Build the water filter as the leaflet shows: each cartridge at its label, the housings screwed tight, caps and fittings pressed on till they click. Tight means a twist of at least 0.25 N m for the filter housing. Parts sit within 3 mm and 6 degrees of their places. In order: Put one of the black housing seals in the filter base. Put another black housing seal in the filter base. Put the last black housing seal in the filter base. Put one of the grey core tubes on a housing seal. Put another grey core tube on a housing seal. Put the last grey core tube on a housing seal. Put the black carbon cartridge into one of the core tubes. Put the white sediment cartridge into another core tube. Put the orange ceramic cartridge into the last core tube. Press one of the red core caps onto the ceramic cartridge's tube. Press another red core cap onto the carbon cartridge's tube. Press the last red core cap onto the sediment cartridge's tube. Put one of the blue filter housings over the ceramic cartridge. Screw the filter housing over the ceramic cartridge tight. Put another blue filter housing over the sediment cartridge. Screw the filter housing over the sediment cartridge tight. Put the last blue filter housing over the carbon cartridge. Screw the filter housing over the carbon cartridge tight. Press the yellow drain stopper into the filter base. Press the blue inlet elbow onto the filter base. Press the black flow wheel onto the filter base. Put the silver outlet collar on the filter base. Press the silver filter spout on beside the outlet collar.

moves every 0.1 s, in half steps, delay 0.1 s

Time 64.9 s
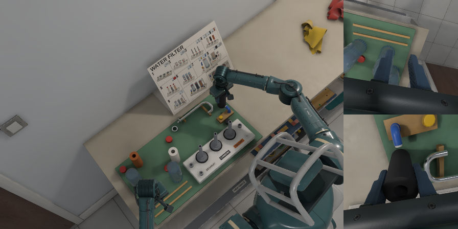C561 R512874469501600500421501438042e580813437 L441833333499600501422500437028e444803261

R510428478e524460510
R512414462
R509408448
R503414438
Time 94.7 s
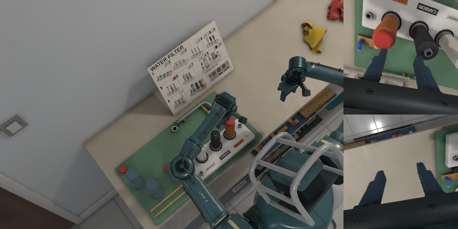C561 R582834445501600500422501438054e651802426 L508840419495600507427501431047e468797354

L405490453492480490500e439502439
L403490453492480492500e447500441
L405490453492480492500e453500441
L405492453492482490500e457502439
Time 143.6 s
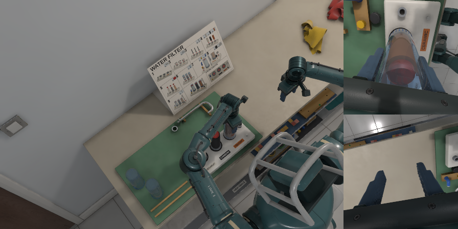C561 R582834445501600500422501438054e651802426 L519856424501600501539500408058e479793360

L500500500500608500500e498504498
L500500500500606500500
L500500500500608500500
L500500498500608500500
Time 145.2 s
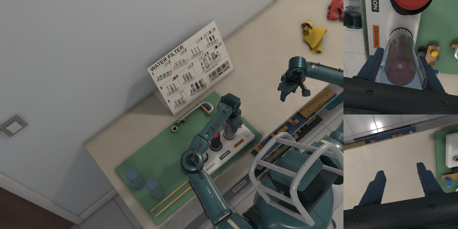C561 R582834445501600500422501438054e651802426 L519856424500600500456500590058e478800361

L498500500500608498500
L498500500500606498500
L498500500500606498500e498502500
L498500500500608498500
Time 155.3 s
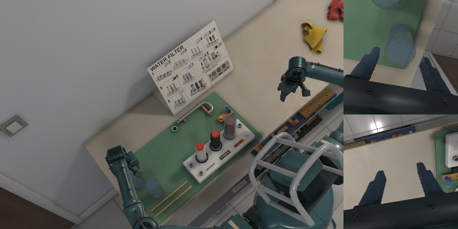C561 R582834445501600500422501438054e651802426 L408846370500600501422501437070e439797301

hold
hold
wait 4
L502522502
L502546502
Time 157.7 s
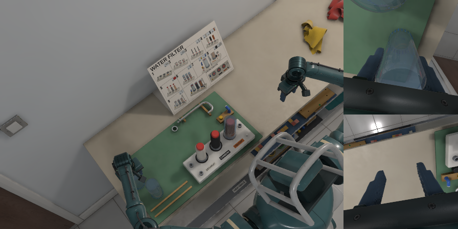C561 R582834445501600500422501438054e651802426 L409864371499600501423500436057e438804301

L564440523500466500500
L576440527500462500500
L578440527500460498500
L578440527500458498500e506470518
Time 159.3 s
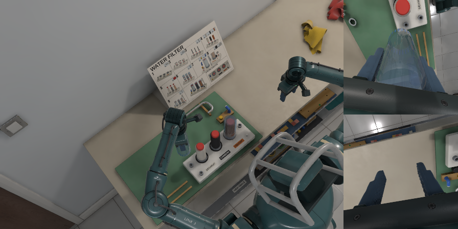C561 R582834445501600500422501438054e651802426 L469816391499600500521500402057e449777321

L544478515500460500500
L542504513500460500500
L546526515502462500500
L534542512502470500500
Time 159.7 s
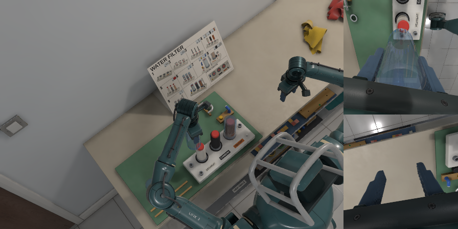C561 R582834445501600500422501438054e651802426 L480811394500600500549500413057e454772326

L516546504500478500500
L502530500
L498512500
L500500500
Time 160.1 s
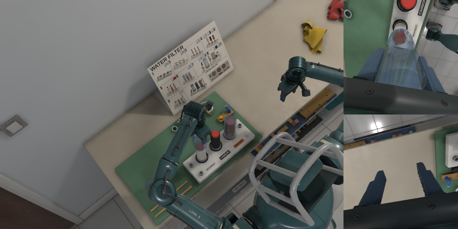C561 R582834445501600500422501438054e651802426 L485819396500600500563500422057e455774328

hold
L500502500
L498520502500498500500
L498544504
L498572502500496500500e488526502
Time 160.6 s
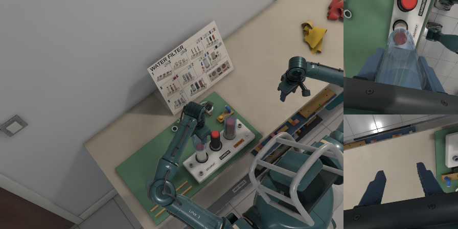C561 R582834445501600500422501438054e651802426 L485821396500600500563500422057e454775328

L498590500500494500500e486532502
L500600498500492500500e486538504
L502598500500492500500e488540506
L502584500500494500500e492536508
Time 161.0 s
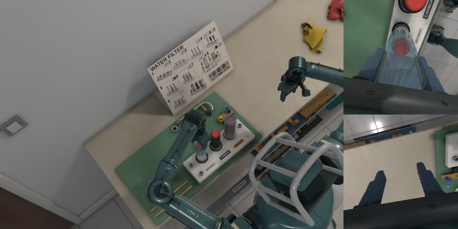C561 R582834445501600500422501438054e651802426 L484838397500600500566500425057e452782329

L500564500500496500500e494528506
L500546498e496520504
L500530500
L500514500
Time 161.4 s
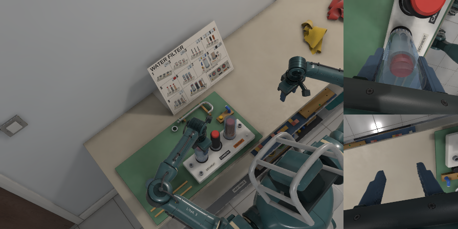C561 R582834445501600500422501438054e651802426 L484853397500600500568500427057e450788331

L500504500500506500500
L500504500500542498500
L500506500500582498500
L500506500500604498500e496512498
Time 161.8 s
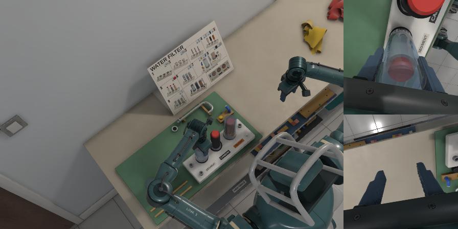C561 R582834445501600500422501438054e651802426 L484854397500600500560500420057e450789331

L500506500500608498500
L500506500500608500500
L500506500500610500500
L500506500500610500500e498510500
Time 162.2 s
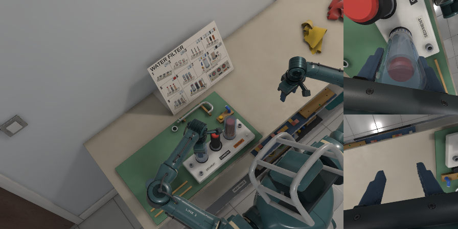C561 R582834445501600500422501438054e651802426 L484854397500600501490501401057e449792331

L500506500500610500500
L500506500500608500500
L500506500500608500500
L500506500500608500500e498508500
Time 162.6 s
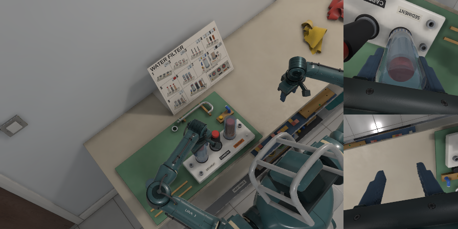C561 R582834445501600500422501438054e651802426 L484854397500600501423500436057e449794330

L502506500500610500500
L502506500500610500500
L500506498500608500500
L500506498500608500500e498506498
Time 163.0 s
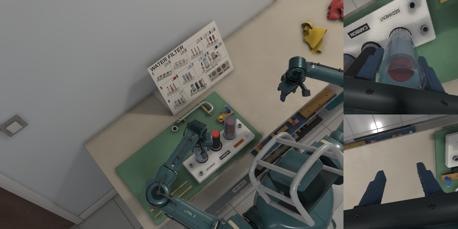C561 R582834445501600500422501438054e651802426 L484854397500600501400500507057e448796330

L500506498500610500500
L500506498500610500500
L500506498500608500500
L500506498500608500500e500508502
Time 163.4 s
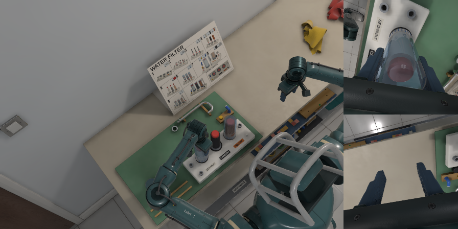C561 R582834445501600500422501438054e651802426 L484855397501600501433499575057e448797330

L500506498500610500500
L500506498500610500500
L500506498500610500500e498506498
L500506498500610500500
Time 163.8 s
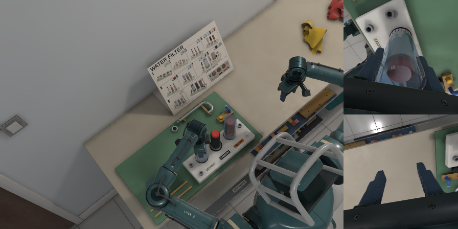C561 R582834445501600500422501438054e651802426 L484855397501600501504499600057e448799330

L500506498500610500500
L500506500500608500500
L500506500500608500500e500502500
L500506500500608500500
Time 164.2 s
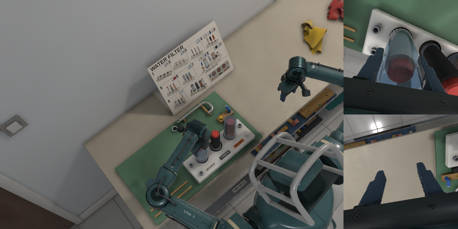C561 R582834445501600500422501438054e651802426 L484855397501600500572499569057e448801331

L500506500500610500500
L500506500500610500500
L500506500500602500500e498508498
L500506500500566498500
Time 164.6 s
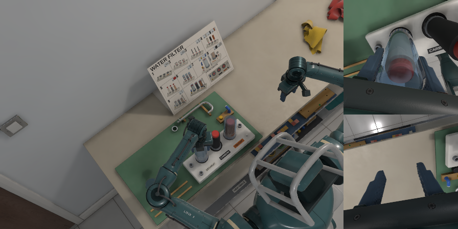C561 R582834445501600500422501438054e651802426 L484855397500600500600500499057e448801331

hold
L500504500500506500500
hold
L500506500500502498513
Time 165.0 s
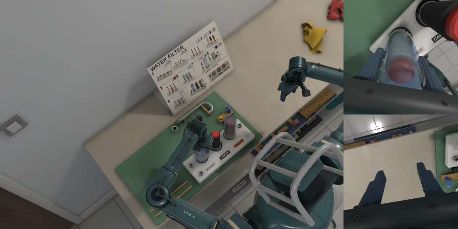C561 R582834445501600500422501438054e651802426 L484855397500600500596500471057e448802331

hold
L500502500500500500500
L500498500
L500498500500492500500
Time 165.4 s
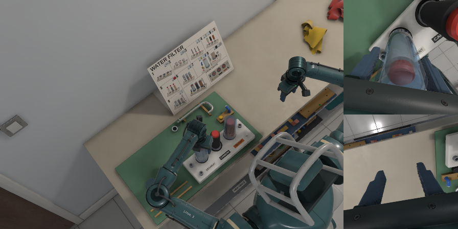C561 R582834445501600500422501438054e651802426 L484856397501600500595499470070e448802331

L500500500500458500500
L500500500500418500500e500490498
L500500500500398500500
L500500500500392500500
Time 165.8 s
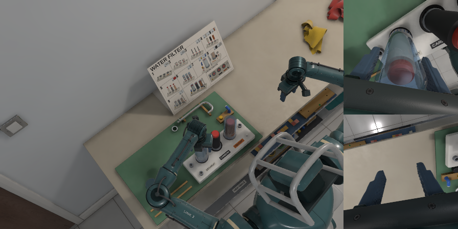C561 R582834445501600500422501438054e651802426 L484856397501600500600499499070e448801331

L500500500500392500500
L500500500500392500500e498492496
L500500500500394500500
L500500498500394500500
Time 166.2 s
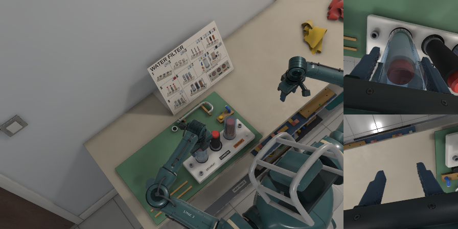C561 R582834445501600500422501438054e651802426 L484856397501600501573499569070e448801330

L500502498498394500500
L500500500498392500500e502488500
L500500500500392500500
L500498500500392500500
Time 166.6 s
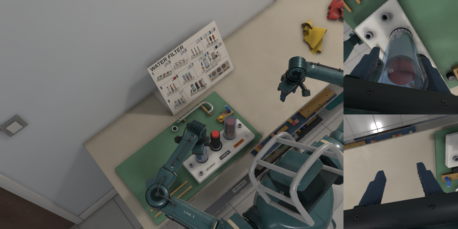C561 R582834445501600500422501438054e651802426 L484856396501600501505499600070e448799330

L500500500500392500500
L500500500500392500500e502492502
L502502500500394500500
L500500500500394500500
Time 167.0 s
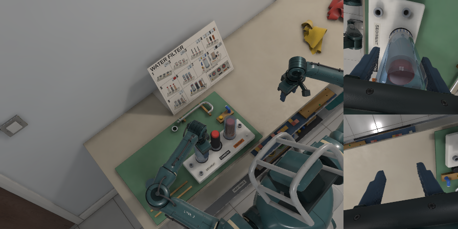C561 R582834445501600500422501438054e651802426 L484856396500600501434499575070e448798330

L500500500498392500500e504490504
L500500502500392500500
L500498502500394500500
L500500500500394500500e500492498
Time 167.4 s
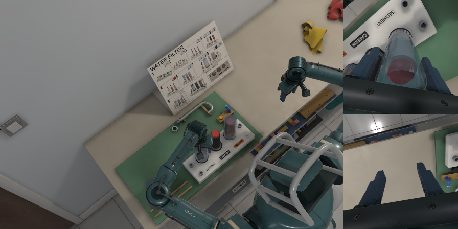C561 R582834445501600500422501438054e651802426 L484856397500600501400500508070e448796330

L500500500500392500500
L500500500500392500500
L500500500500392500500e502488500
L500500500500392500500
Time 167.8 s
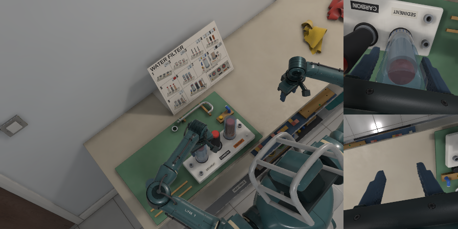C561 R582834445501600500422501438054e651802426 L485856397500600501423500436070e449795331

L500500500500394500500
L500500500500394498500e502488498
L498500500500392500500
L498500500500392500500
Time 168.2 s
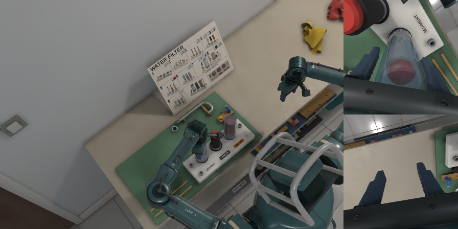C561 R582834445501600500422501438054e651802426 L485856397500600500488500401070e449793331

L500500500500394500500
L500500500500400500500e504488502
L500500500500434500500
hold
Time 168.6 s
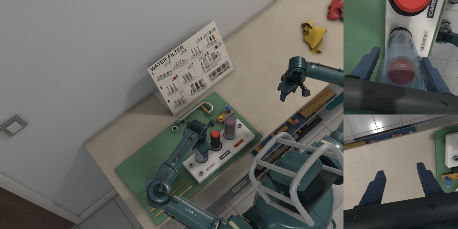C561 R582834445501600500422501438054e651802426 L484856397500600500560500420070e450791331

hold
hold
hold
L500500500500500500460
L500500500500500500460
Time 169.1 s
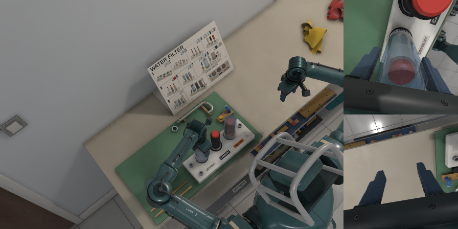C561 R582834445501600500422501438054e651802426 L484856397501600500568500427070e450790331

L500500500500500500460
L500500500500500500460
L500500500500508500490
L500500500500542500490
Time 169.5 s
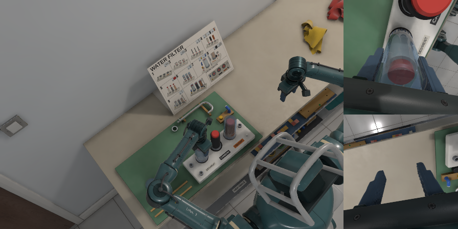C561 R582834445501600500422501438054e651802426 L484856397500600500568500427058e450790331

L500500500500582500490
L500500500500604500500
L500500500500608500500e498508500
L500500500500608500500
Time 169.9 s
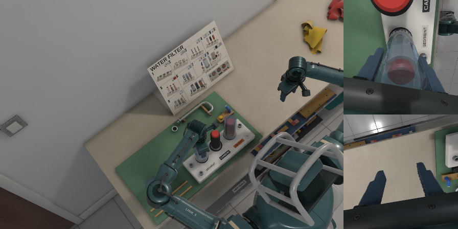C561 R582834445501600500422501438054e651802426 L484856397500600500527500404058e449792331

L500500500500608500500
L500500500500608500500e498510500
L500500500500608500500
L500500500500608500500
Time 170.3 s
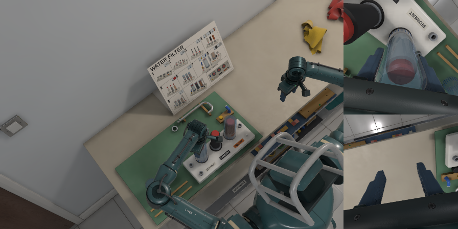C561 R582834445501600500422501438054e651802426 L484856397500600501452501412058e449794331

L502500500500608500500e498506498
L502500500500608500500
L502500500500608500500
L502500498500608500500e498506498
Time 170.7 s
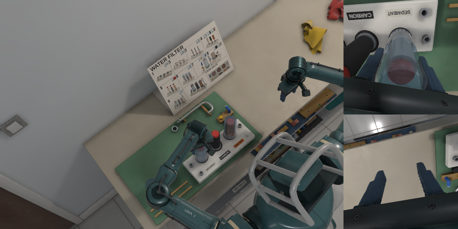C561 R582834445501600500422501438054e651802426 L484856397500600501404500471058e449796331

L500500498500608500500
L500500498500608500500
L500500498500608500500e498504498
L500500498500608500500
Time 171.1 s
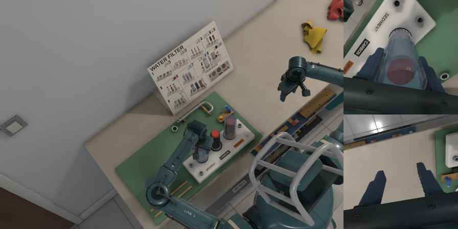C561 R582834445501600500422501438054e651802426 L484856397500600501411500546058e448798330

L500500498500608500500
L500500498500608500500
L500500498500608500500e498506498
L500500498500606500500
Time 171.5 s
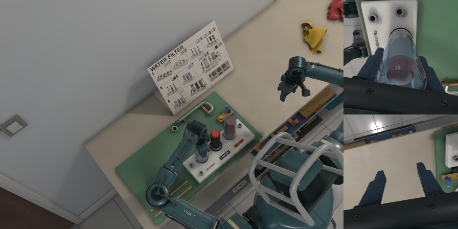C561 R582834445501600500422501438054e651802426 L484856397500600501469499595058e448799330

L500500498500608500500e500500500
L500500498500608498500
L500500498500608498500
L500500500500608500500
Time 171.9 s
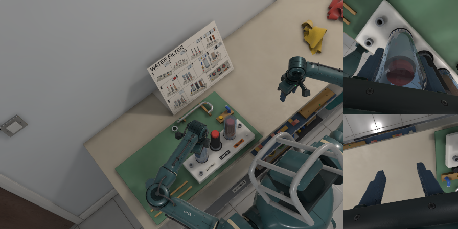C561 R582834445501600500422501438054e651802426 L484856397500600501544499590058e448800330

L500500500500608500500e500502500
L500500500500608500500
L500500500500608500500
L500500500500608500500e500502500
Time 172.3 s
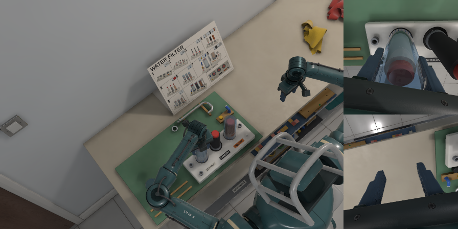C561 R582834445501600500422501438054e651802426 L484856397500600501594499534058e448801331

L500500500500600500500
L500500500500564500500
L500500500500526500500
hold
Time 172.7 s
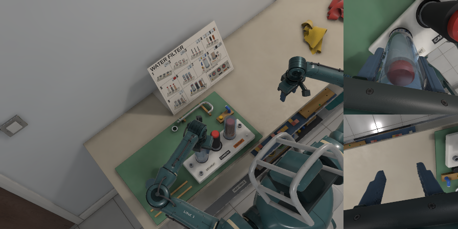C561 R582834445501600500422501438054e651802427 L484856397500600501595500469058e448802331

hold
L500500500500500500513
hold
hold
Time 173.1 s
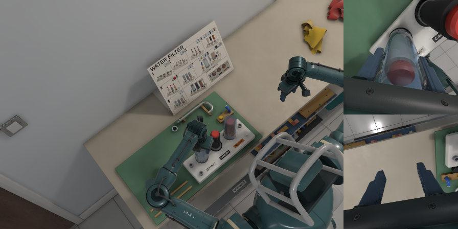C561 R582834445501600500422501438054e651802427 L484856397500600501594500467063e448802331

hold
L500500500500492500500
L500500500500456500500
L500500500500418500500e500496500
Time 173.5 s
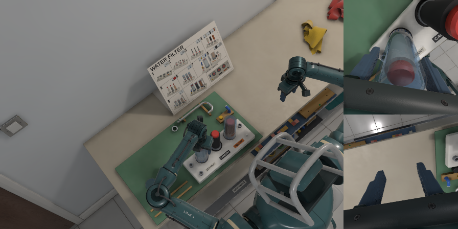C561 R582834445501600500422501438054e651802427 L484856397500600501595500469071e448802331

L500500500500398500500
L500500500500394500500e498492496
L500502498500392500500
L500500500500392500500
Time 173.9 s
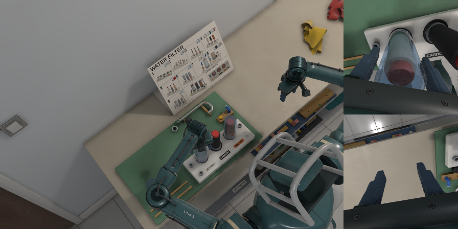C561 R582834445501600500422501438054e651802426 L484856397501600501594499533071e448801331

L500500500500392500500e500492498
L500500500500392500500
L500498500500392500500
L500500500500392498500
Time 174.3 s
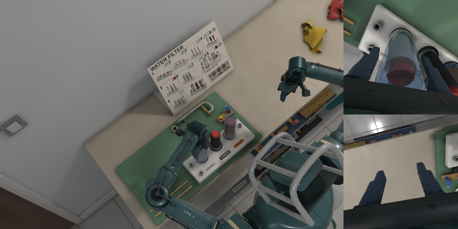C561 R582834445501600500422501438054e651802426 L484856397500600501544499590071e448800330

L500500500500392498500e500490498
L500500500498392500500
L502500500498392500500
L500500500500392500500
